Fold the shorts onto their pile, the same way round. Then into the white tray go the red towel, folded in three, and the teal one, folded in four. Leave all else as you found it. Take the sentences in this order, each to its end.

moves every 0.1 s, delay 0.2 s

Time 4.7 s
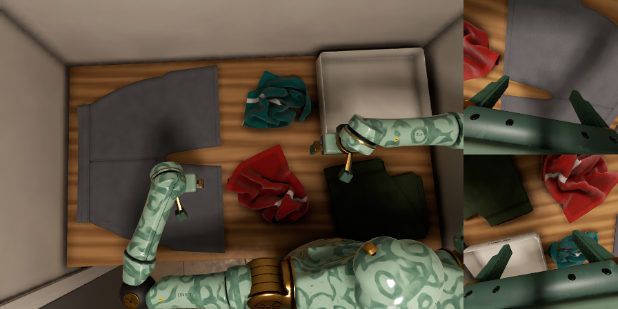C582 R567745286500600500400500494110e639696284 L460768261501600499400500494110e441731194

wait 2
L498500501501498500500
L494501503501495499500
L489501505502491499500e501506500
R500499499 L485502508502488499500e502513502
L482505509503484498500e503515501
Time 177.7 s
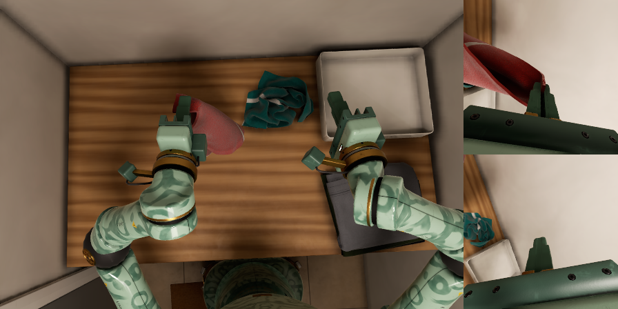C582 R544659298486547587498412547000e607671220 L478659295503547588497412547003e434688221

hold
hold
hold
hold
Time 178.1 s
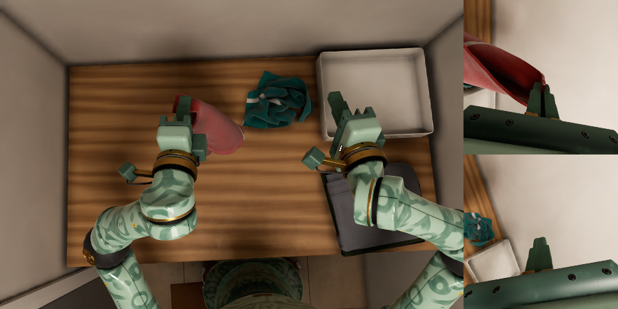C582 R544659298486547587498412547000e607671220 L478659295503547588497412547003e434688221

hold
hold
hold
hold
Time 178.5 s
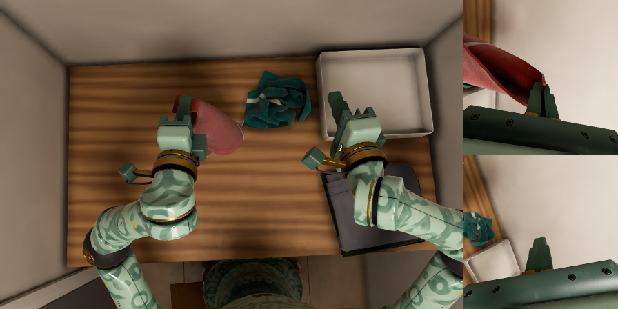C582 R544659298486547587498412547000e607671220 L478659295503547588497412547003e434688221

hold
hold
hold
hold
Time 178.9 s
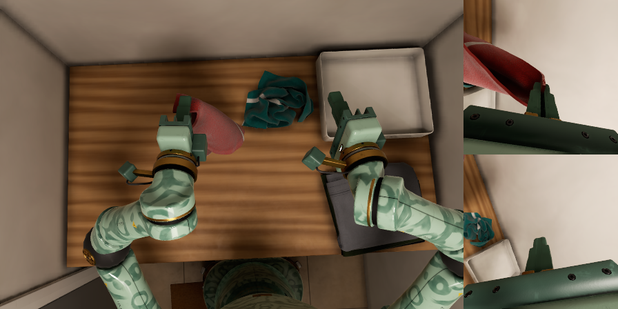C582 R544659298486547587498412547000e607671220 L478659295503547588497412547003e434688221

hold
hold
hold
hold
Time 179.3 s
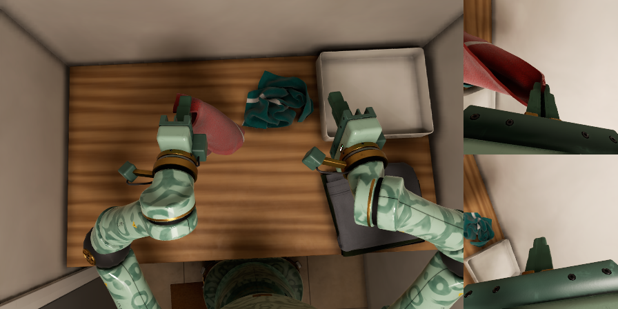C582 R544659298486547587498412547000e607671220 L478659295503547588497412547003e434688221

hold
hold
hold
hold
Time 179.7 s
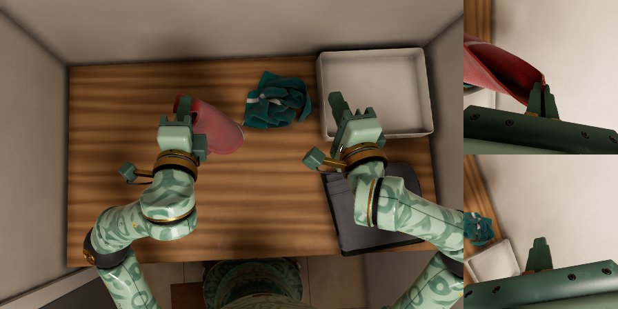C582 R544659298486547587498412547000e607671220 L478659295503547588497412547003e434688221

hold
hold
hold
hold
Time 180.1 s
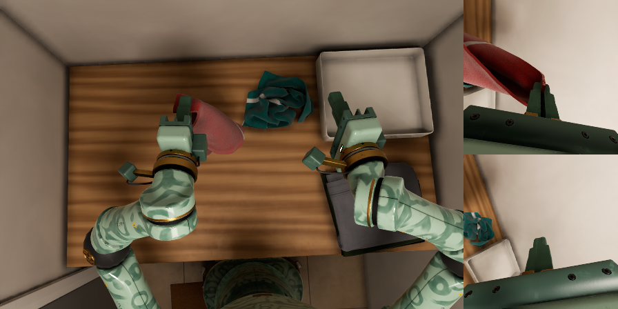C582 R544659298486547587498412547000e607671220 L478659295503547588497412547003e434688221

hold
hold
hold
hold
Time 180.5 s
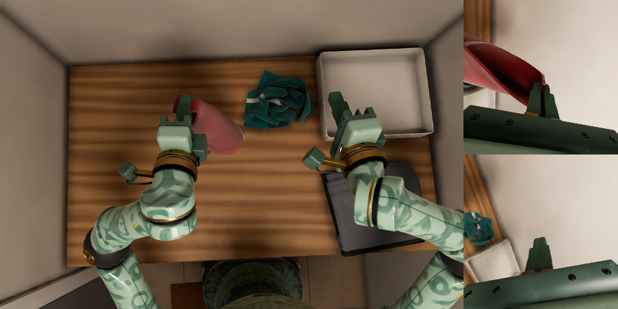C582 R544659298486547587498412547000e607671220 L478659295504547588497412547003e434688221

hold
hold
hold
hold
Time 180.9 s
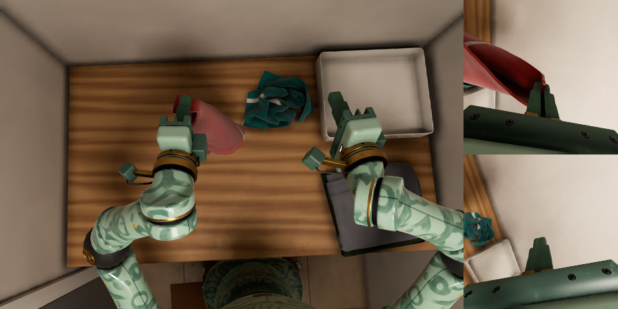C582 R544659298486547587498412547000e607671220 L478659295504547588497412547003e434688221

hold
hold
hold
hold
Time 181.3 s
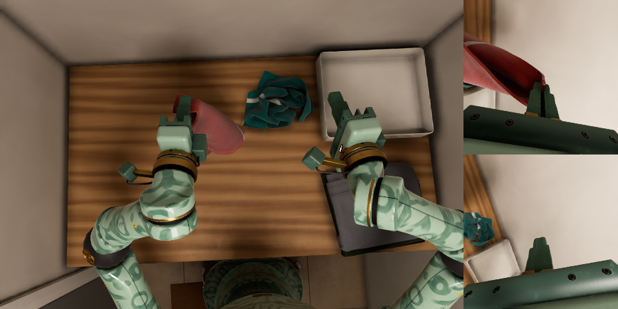C582 R544659298486547587498412547000e607671220 L478659295504547588497412547003e434688221

hold
hold
hold
hold
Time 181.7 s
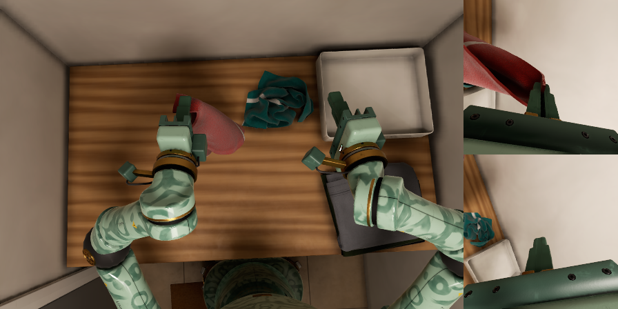C582 R544659298486547587498412547000e607671220 L478659295504547588497412547003e434688221

hold
hold
hold
hold
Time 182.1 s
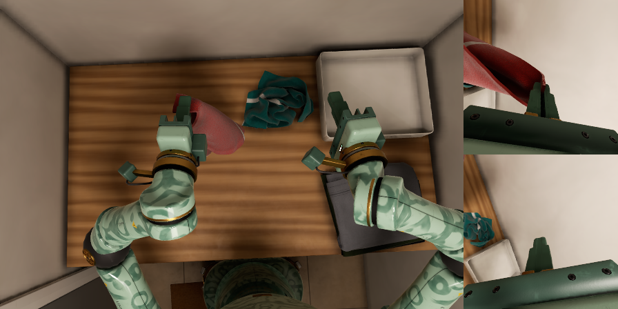C582 R544659298486547587498412547000e607671220 L478659295504547588497412547003e434688221

R498501496500500502500 L499500496501500501500
R498504495499500504510 L500500496502499504500
R497506491497501506507 L500499496503499507500
R498509490496501508500 L501499497503498509500
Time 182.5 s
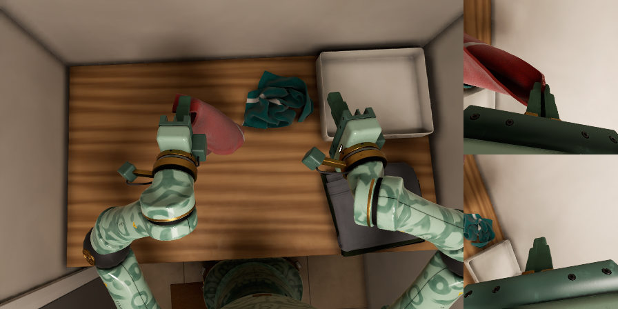C582 R544659298485547587499412547000e607671220 L478659295503546589498411546003e434688221

R496509488496501510505 L500498497503498510500
R497511489495501512507 L501498498504497512500
R496510487495501512500 L500498497505497512500
R497512488494501512504e499521515 L501498497505498512500
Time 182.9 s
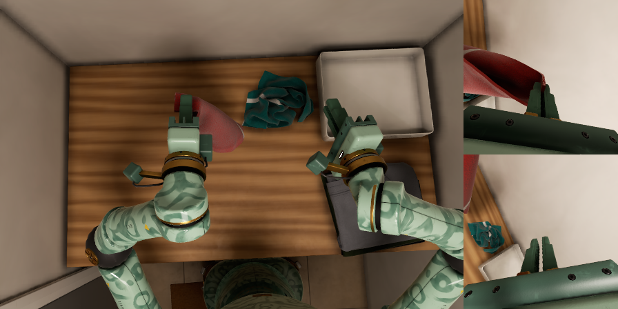C582 R543663294480549585513416552011e611675221 L479658295493541591512410541003e436687221

R496510487495501512500 L500497496504498512500
R496511488495501512503 L501498498504497513500
R496510487495501511500 L501498497504497513500
R496510488495501511503 L501498497504498512500
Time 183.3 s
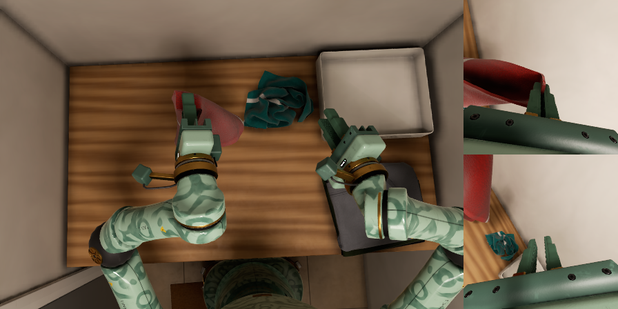C582 R542667290473551582527423557018e613679223 L479656296483533593525410537003e437687221

R495511487495501512500 L501497496504498512500
R496510487494501512504 L501497496505497512500
R497511488494501512500 L502498497504497513500
R496510487495501512504 L501498497504498513500
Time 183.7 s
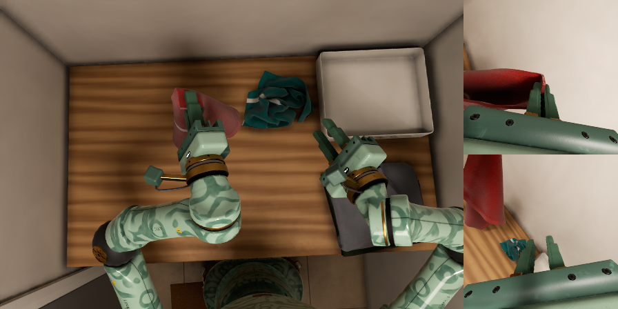C582 R541672285464552578542434563025e617685224 L479655296473522594542415532003e439687222

R496511489495501511500 L501498498504498512500
R495509487495501511503 L500497497504497512500
R496510488495501512500 L502498498504497512500
R496509487495501512504 L502498497505498512500
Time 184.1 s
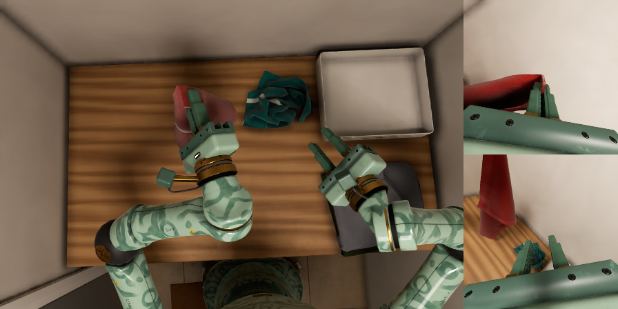C582 R540676281458551575552446566032e620690225 L480653297468512594555421528003e440687222

R497510488495501512500 L502498498505498513500
R496509487495501512503 L501497497504497513500
R496509488495501511500 L501497497504497512500
R496510488495501511503 L502498497504498512500
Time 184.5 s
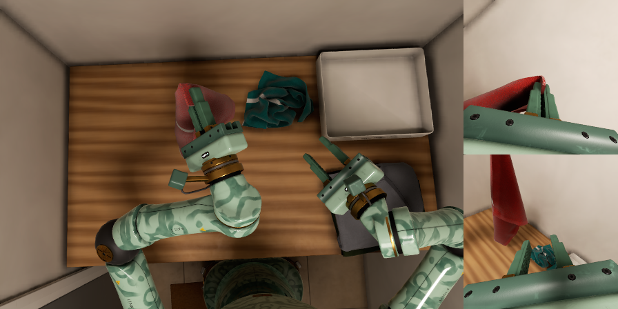C582 R539681276450547572563463568039e623698226 L481651297463497593569432526003e440687222

R496510488495501512500 L502498497504498512500
R496510488494501512504 L502497498504497513500
R496509487495501512500 L502497497504497513500
R496510488495501511503 L503497497504498512500
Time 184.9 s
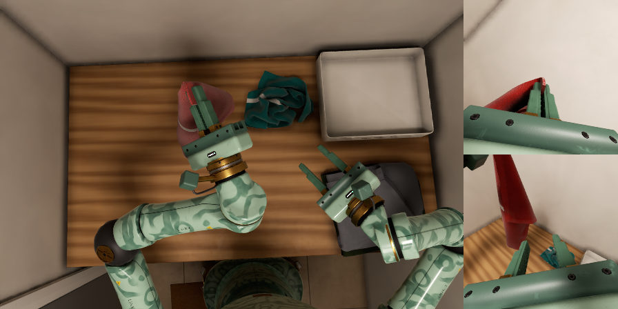C582 R538685273444544570569477569046e624704227 L482650297461486591578443524003e440687222

R496508488495501510500 L502497496504498511500
R497507491496501510500e496527505 L502499499504498510500
R497505491497500507500 L501499497503499508500
R498504494498500505500 L501500498501499505500
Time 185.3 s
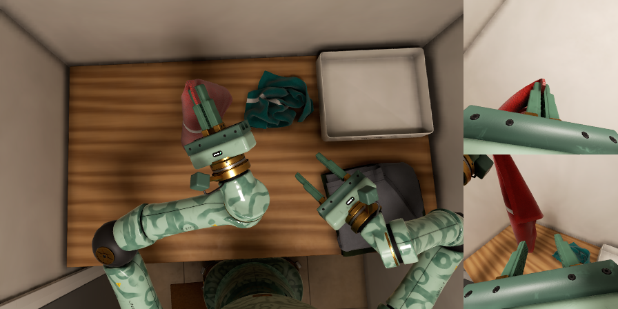C582 R537688269439539568572494569049e626711227 L484648297461474588586456525003e439686221

L500500496501499503500
R498500497 L500501497500500501500
hold
hold
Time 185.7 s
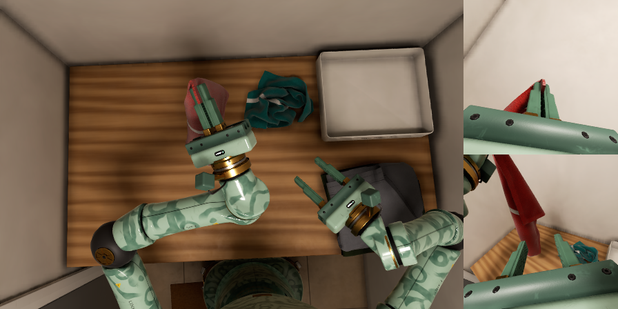C582 R537690267436537568573500569049e626715227 L484648297462469587589462525003e438685221

hold
hold
R499499498
L499501496
